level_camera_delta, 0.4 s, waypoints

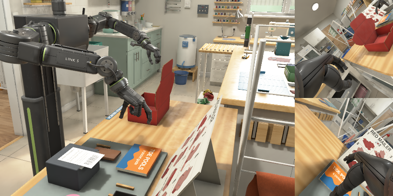R -36 389 859, -2 100 2, 97 2 -25, 81, tips 12 -10 103, 20 89 104, 5 90 105, -8 34 56, -18 33 50. L 48 355 1599, 20 95 -22, -69 30 65, 28, tips 12 -19 104, 20 -60 105, 5 -60 105, -8 -33 56, -18 -32 50. Base. Camera 535, 1 34 94, 100 -2 0

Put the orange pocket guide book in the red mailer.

R520496436499511500500t501500499i500500500m500501500r500500500l499500499 L501501500500500500499t500500500i500501500m500501500r500500500l500500499 B500500500
